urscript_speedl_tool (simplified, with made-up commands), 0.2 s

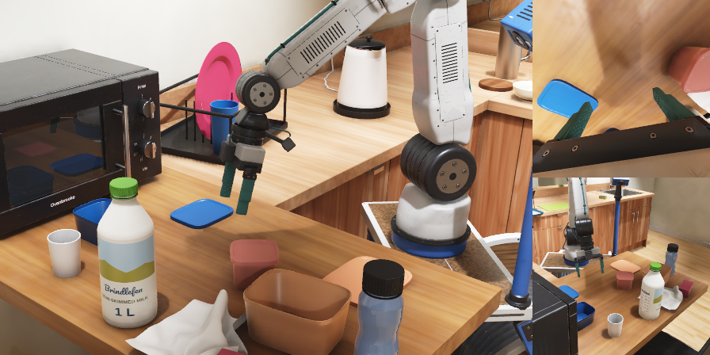R -50 642 1424, -19 97 -17, 32 -11 -94, 106. Camera 732, 1 38 92, 100 -2 0

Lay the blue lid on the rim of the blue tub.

speedl(in_tool([-0.003, -0.064, -0.003, -0.24, -0.01, 1.16]), a=5)
rq_move(9)
